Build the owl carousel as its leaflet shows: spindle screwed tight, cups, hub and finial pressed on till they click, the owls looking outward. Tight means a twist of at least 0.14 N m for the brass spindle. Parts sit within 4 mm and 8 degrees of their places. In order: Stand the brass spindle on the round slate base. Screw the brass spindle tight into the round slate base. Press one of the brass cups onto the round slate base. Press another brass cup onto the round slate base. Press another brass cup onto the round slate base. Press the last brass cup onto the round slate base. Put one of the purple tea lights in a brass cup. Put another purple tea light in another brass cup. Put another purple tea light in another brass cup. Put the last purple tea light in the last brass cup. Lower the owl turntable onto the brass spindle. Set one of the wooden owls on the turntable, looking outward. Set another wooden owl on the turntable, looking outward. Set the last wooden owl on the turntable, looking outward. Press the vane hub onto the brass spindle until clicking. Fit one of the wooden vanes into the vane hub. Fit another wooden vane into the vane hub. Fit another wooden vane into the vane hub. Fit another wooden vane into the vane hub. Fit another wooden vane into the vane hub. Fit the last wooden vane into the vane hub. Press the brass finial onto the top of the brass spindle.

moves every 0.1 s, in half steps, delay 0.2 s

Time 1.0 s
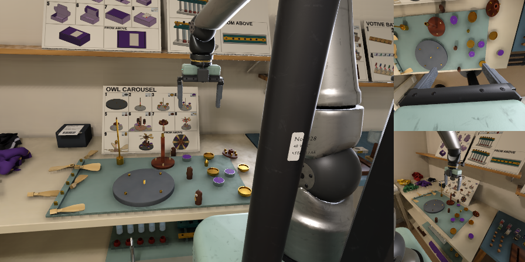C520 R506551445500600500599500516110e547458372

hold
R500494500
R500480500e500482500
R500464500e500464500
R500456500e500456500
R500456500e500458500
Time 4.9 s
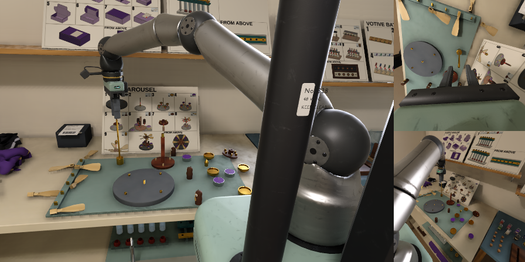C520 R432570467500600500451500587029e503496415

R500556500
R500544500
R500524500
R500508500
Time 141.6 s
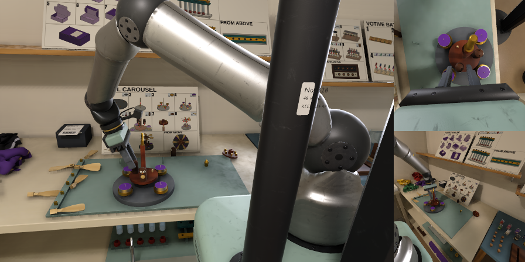C520 R454596432537593505513500401034e479491372

R538488588500496500500
R546504598500496500500
R548510597500496500500
R549516594500494500500
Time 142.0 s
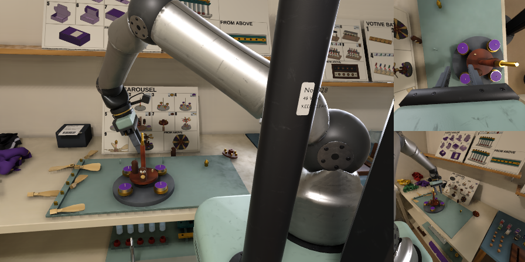C520 R459589448536593505514500401042e483489379

R550522592
R552524591502496499500
R552526591502494499500
R551530589500494500500
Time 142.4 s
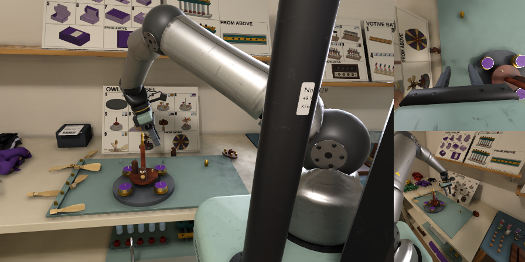C520 R471593469537593506518500402042e486495393

R549534584500496500500
R535536561
R519534535
R509520516
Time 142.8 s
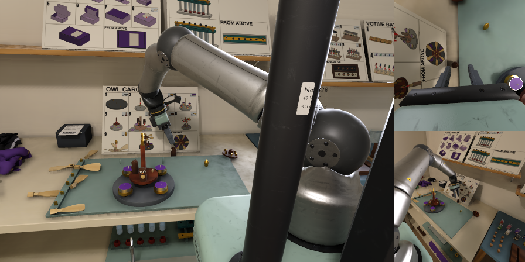C520 R482600488537593507521500402042e491505407

hold
hold
hold
R497514499
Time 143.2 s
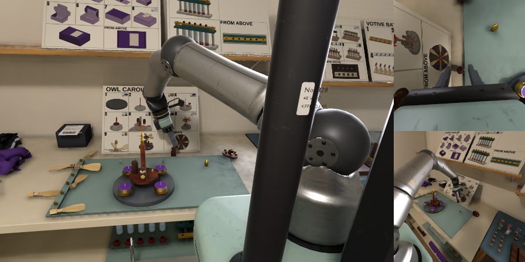C520 R483604491537593508521500402042e492509411

R497528497
R497542499
R500546500
R500542500
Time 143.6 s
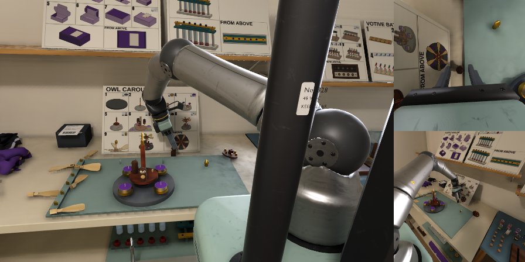C520 R483608491537593508521500402042e492511412

R500532500
R500516500
hold
hold
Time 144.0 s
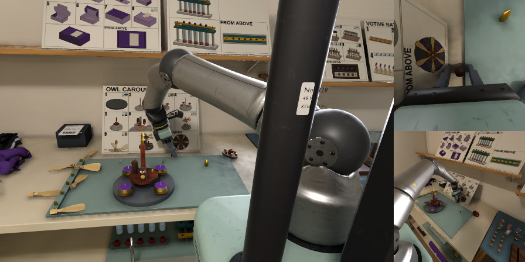C520 R483616491537593508521500402042e491517413

R500500500500498500474
hold
R500500500500500500500
hold
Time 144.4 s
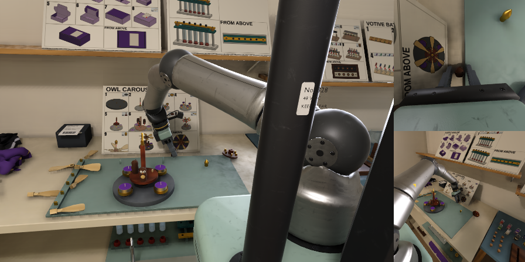C520 R483616491537593508522500402021e491517413

hold
R500500500500500500494
hold
hold
hold
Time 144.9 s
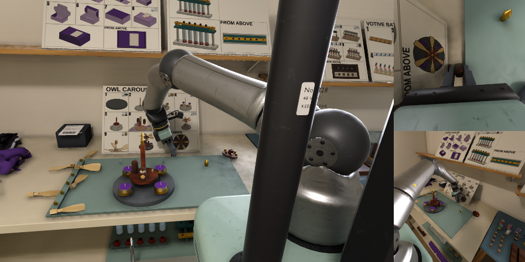C520 R483616491537593508522500402021e491517413

R500476500
R500454500
R500464500
R500490500
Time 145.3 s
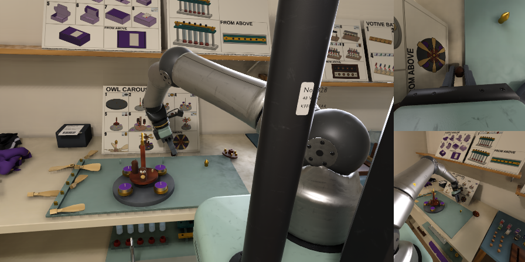C520 R483613491537593508522500402021e491516413

hold
hold
R498480494500478500500
R495458489500452500500
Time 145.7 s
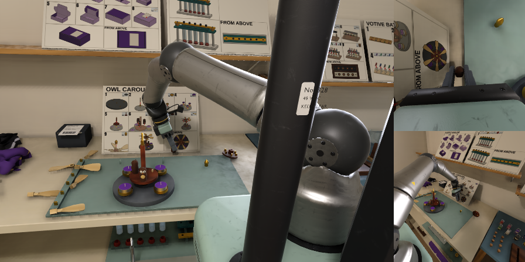C520 R483610491537593508522500402021e492513412

R491448480500432500500
R492452475500420500500
R489456470500416500500
R487460464500416500500
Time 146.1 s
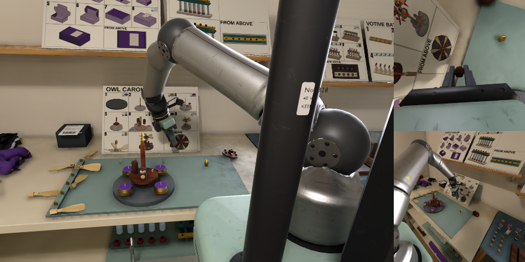C520 R481602488530593522558500419021e492501406

R486470462500416500500
R486476462497416499500
R485480461497416499500
R484484457500414500500
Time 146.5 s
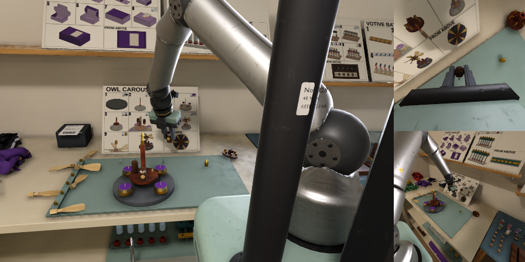C520 R479594480511593536596500471021e499481398

R485488454500414500500
R485492454498416501500
R485496454498416501500
R486498452498414501500
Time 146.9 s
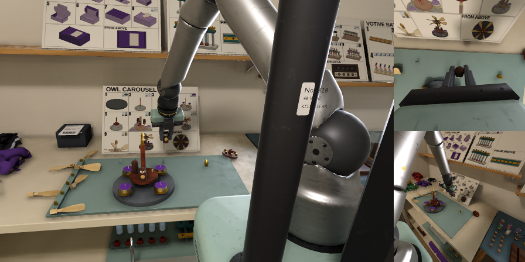C520 R475590470487593535593499536021e514469399

R486500447498414501500
R488502446498414501500
R488502446498416501500
R490502446498416501500
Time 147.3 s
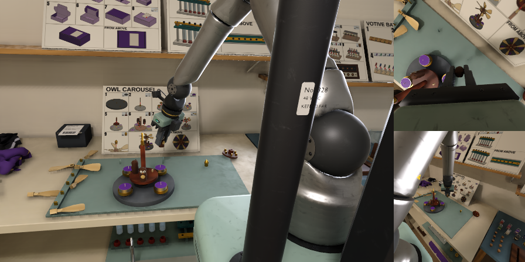C520 R472590459469593520552499585021e535467409

R491502443498414501500
R494504440497414499500
R494508435497416499500
R491514434498420501500e526564545
